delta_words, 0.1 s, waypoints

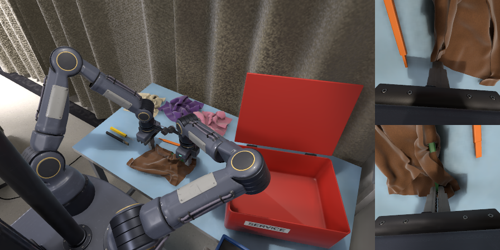R 3 832 592, 0 100 -1, 54 0 84, 3. L -165 852 692, 1 100 0, -54 1 -84, 0. Base. Camera 868, 0 72 70, 100 0 0

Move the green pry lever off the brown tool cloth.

R left 1 down 1 tipaway 1 close 2 L right 1 up 2 tipaway 0 open 3 B500500500
